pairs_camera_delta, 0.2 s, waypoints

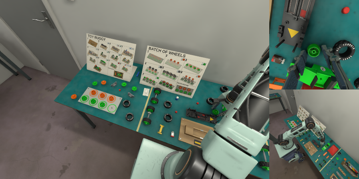R 569 146 798, 13 53 84, -29 -79 54, 46. Base. Camera 767, 0 -57 -82

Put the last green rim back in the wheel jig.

position x=+0 y=+0 z=+0 grip=-22 | base forward=+0 left=+0 turn_left=+0.0
